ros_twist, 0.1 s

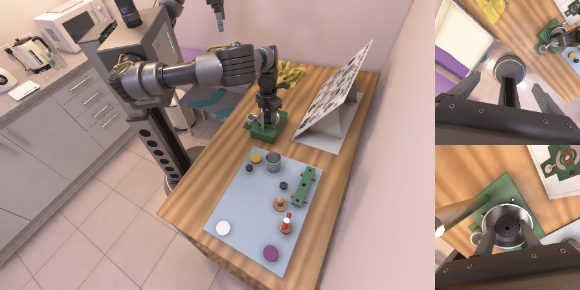R 537 -135 80, 0 0 -100, 63 -77 0, 51. L 367 121 413, 0 0 -100, 0 -100 0, 110. Camera 484 -844 766, -19 63 -76, 98 7 -19

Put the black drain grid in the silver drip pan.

right_twist: {linear: {x: 0.001, y: 0.001, z: -0.021}, angular: {x: 0.00, y: 0.00, z: 0.00}}
right_gripper: {position: 0.045}
left_twist: {linear: {x: 0.000, y: 0.000, z: 0.000}, angular: {x: 0.00, y: 0.00, z: 0.00}}
left_gripper: {position: 0.110}
